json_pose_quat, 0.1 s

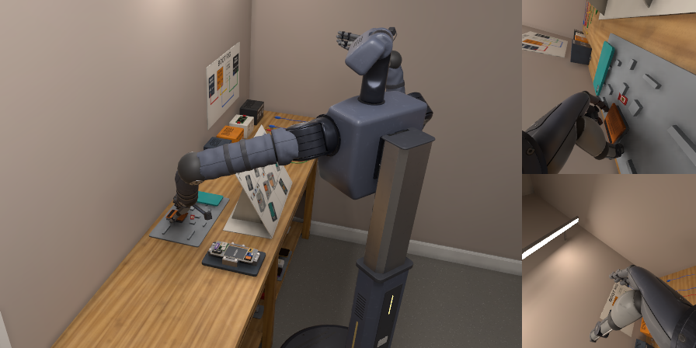R 527 -295 631, 63 77 11, 77 -64 5, 96, tips 15 -12 123, 21 106 124, 4 106 125, -13 107 122, -28 104 102. L 570 413 23, 45 36 -82, -63 78 -1, 46, tips 15 -5 124, 15 -88 125, 7 -44 74, -10 -40 66, -22 -39 59. Base. Camera -921 1058 1135, 71 -49 -50, -55 -83 4
{"right": {"position": [0.527, -0.295, 0.631], "rotation": [0.302, -0.596, -0.301, -0.681], "gripper": 0.096, "thumb": [0.015, -0.012, 0.123], "index": [0.021, 0.106, 0.124], "middle": [0.004, 0.106, 0.125], "ring": [-0.013, 0.107, 0.122], "little": [-0.028, 0.104, 0.102]}, "left": {"position": [0.570, 0.413, 0.023], "rotation": [0.285, -0.318, 0.899, 0.097], "gripper": 0.046, "thumb": [0.015, -0.005, 0.124], "index": [0.015, -0.088, 0.125], "middle": [0.007, -0.044, 0.074], "ring": [-0.010, -0.040, 0.066], "little": [-0.022, -0.039, 0.059]}, "base": [0.000, 0.000, 0.000]}

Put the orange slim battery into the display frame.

{"right": {"position": [0.527, -0.295, 0.632], "rotation": [0.301, -0.595, -0.301, -0.682]}, "left": {"rotation": [0.285, -0.317, 0.899, 0.097], "gripper": 0.041, "thumb": [0.015, -0.010, 0.124], "index": [0.015, -0.082, 0.125], "middle": [0.007, -0.044, 0.073], "ring": [-0.010, -0.041, 0.066], "little": [-0.021, -0.039, 0.059]}}
